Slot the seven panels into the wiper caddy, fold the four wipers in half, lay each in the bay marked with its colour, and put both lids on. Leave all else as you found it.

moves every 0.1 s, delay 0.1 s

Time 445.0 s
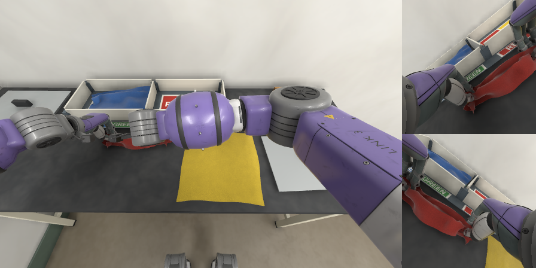C554 R467615325499600502494498600001t515540623i521556626m503555625r487550622e545557298 L422615325500600503495503400000t515459623i522447626m505448625r488453621e378543242 E500554

hold
hold
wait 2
R501502500500500499500t504530484i499480491m502491495r500501500 Lt504470484i497519490m500508495r500497501
Rt501512494i500495496m501502498r500509501 Lt502489495i498504497m500496499r499488502
Rt500489501i501511500m501513500r499521501 Lt500512500i499485500m500488499r499478501
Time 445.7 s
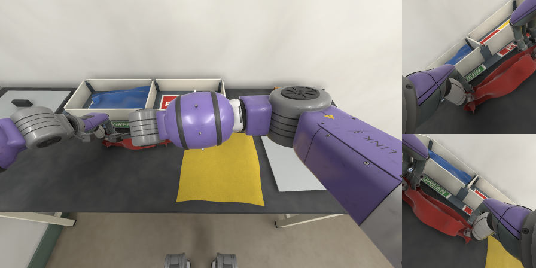C554 R467615325499600502494498600001t515540623i520556626m503555625r487550622e545557298 L422615325500600503495503400000t515459623i522447626m504448625r488453621e378543242 E500554

R500502500t500480501i503516500m500514500r500517500 Lt500522501i499481499m500484500r500475501
Rt500476502i501517501m500515501r501509499 Lt501525502i499481500m500482501r501485499
Rt500486501i500509500r501507499 Lt500514501i500491500m500489501
Rt500496500i500502500m500504500 Lt500504500i500498500
Rt500501500 Lt500499500
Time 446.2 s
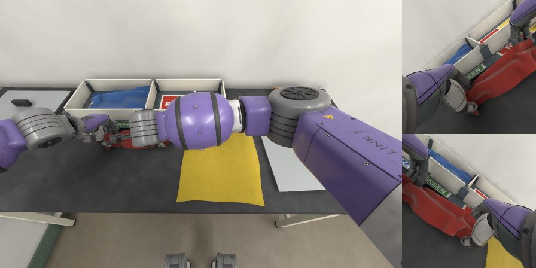C554 R468616325500600502494498600040t515519624i521574626m504574625r488570622e545557298 L422615325500600502495502400039t515480624i521426625m504427625r488427622e379543242 E500554

Rm500499500 Lm500501500
Rm500499500
R500501500 L500501500
hold
hold
R500501500 L500501500
